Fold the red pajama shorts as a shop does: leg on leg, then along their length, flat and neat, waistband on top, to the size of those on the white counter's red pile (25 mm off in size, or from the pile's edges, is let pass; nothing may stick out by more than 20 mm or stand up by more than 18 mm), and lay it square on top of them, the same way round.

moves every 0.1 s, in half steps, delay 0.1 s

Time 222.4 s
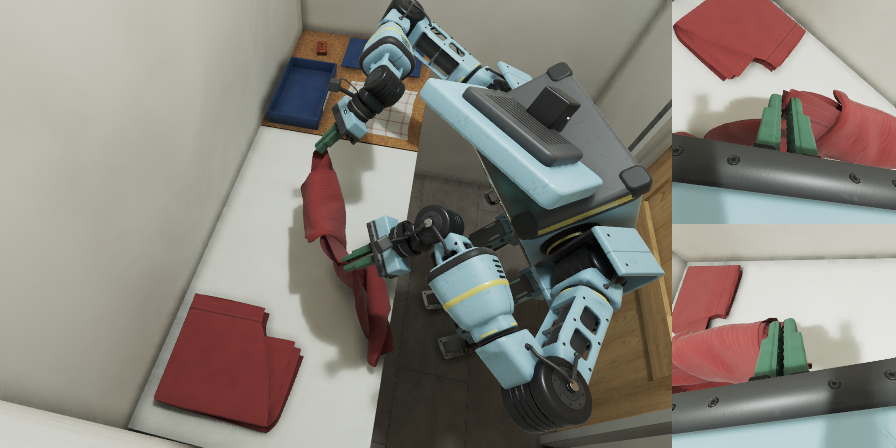C558 R486691428430566475481517597003e542662516 L501691348425566498482482597008e576664280

L500500500
hold
R500498500 L501498498
R500488500e494508501 L500486500e493510500
R502470501500500503500e488512499 L502470501e484518501
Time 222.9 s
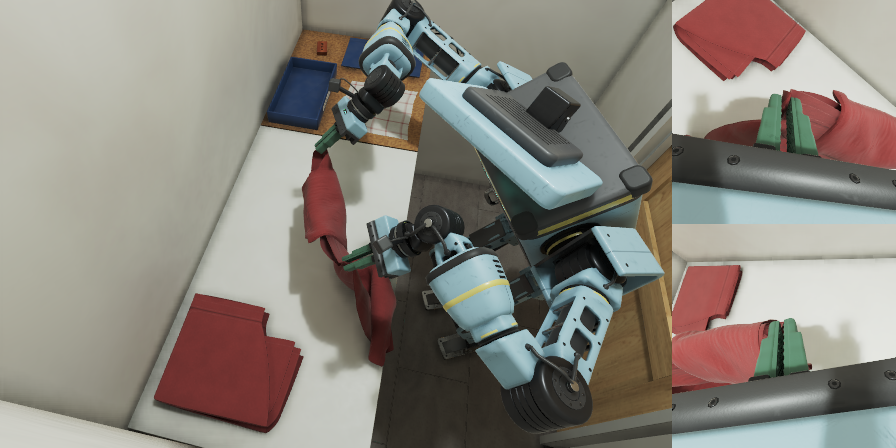C558 R486690428430566475481517597003e541662516 L502691348425566498482482597008e575665280

R502456501e488502499 L502458501499500502500e483514503
R502448501e492490497 L501448498e486504505
R500446500e495482496 L501444498e489496509
R500450500499500502500e498478496 L500448500500500503500e493490510
R502450501e501474496 L500450500e497482510
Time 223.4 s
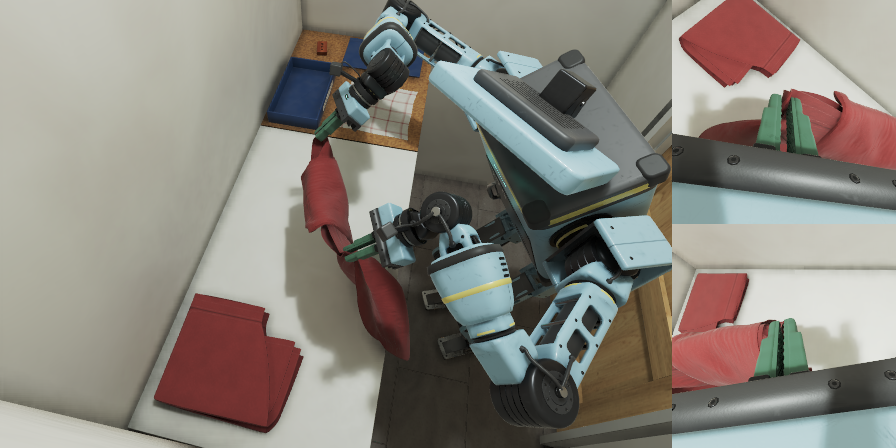C558 R486677428429565475481517597003e539659515 L502677348424565498482483597008e572665282

R502454501e502470497 L502454501e499478512
R500454500e505466496 L502454501e499478512
R500462500e505472496 L500462500e502482511
R503464500e505474496 L501462498e503484512
R500462500e508472496 L500462500e505486514
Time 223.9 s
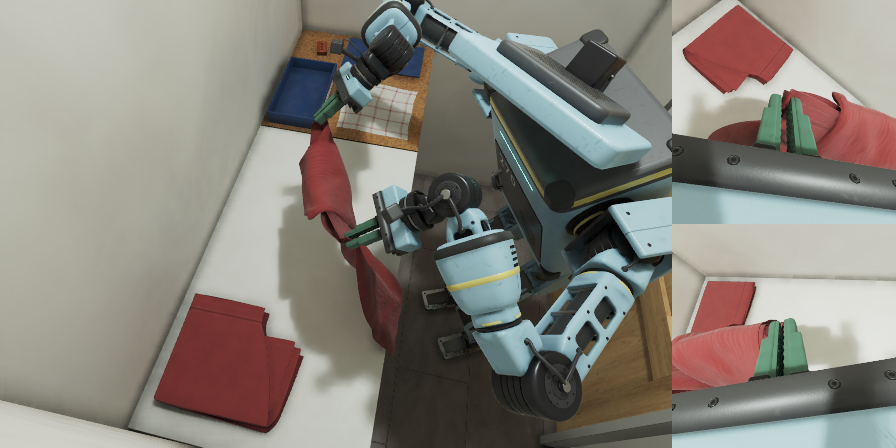C558 R486664428428565474481517597003e540651514 L502665348424564498482482597008e572659285

R498474499e509478494 L497474500e505494516
R497490500501500498500e511486495 L496490499500500497500e508504516
R497506500e505502496 L497506498e502520514
R497510500500500497500e498510499 L498510499
hold
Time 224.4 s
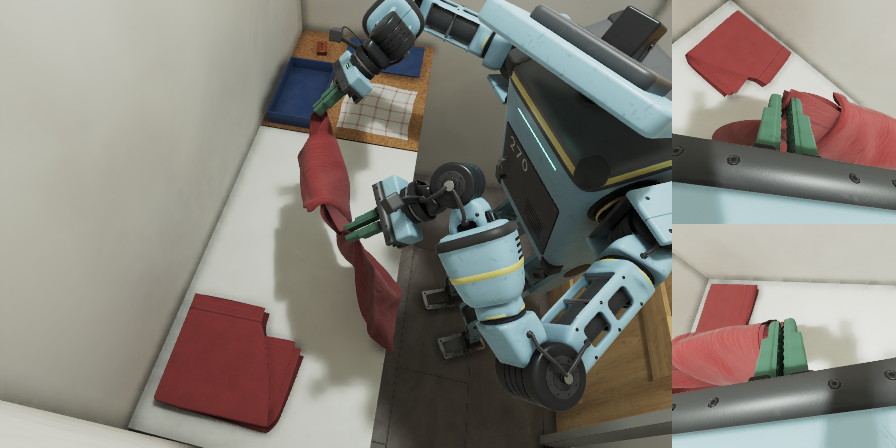C558 R486661428429566475482517597003e542649513 L501662348425566498482483597008e573662288

hold
R503492500
hold
hold
hold
